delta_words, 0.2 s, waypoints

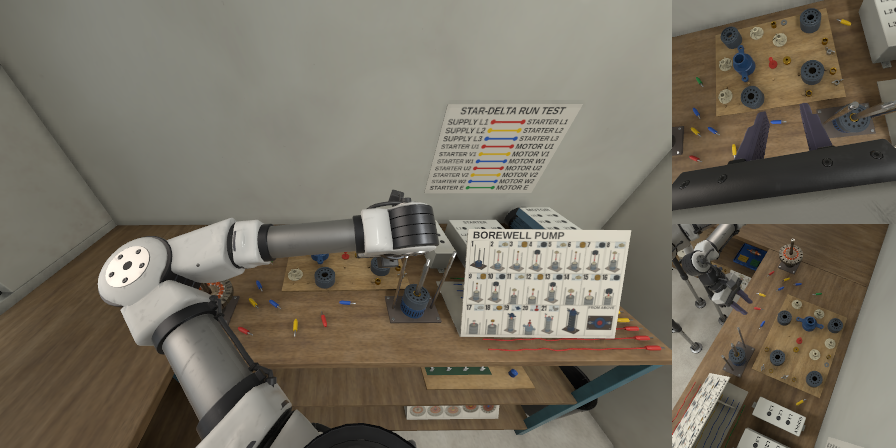R 91 365 389, -6 77 63, 100 1 8, 39. Base. Camera 624, 0 59 80, 100 0 0

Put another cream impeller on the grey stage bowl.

R left 48 down 18 away 27 ccw 1 close 3 B500500500
